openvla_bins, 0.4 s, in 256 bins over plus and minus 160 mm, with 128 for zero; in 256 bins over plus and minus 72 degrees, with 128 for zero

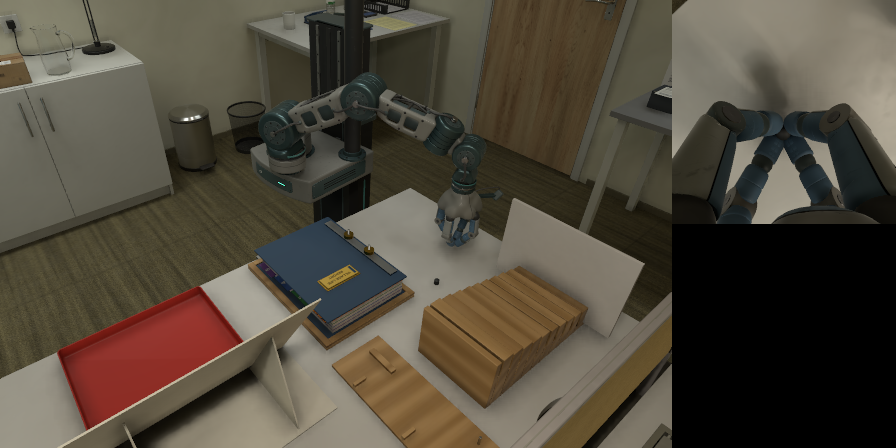R 318 39 1316, 0 81 59, -64 46 -62, 8, tips 0 -15 157, 13 0 157, 0 12 157, -13 0 157. Base. Camera 1597, -1 -81 -59

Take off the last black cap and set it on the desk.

129 136 134 128 128 128 0 128 127 129 128 128 128 128 129 128 128 128 129 128 128 128
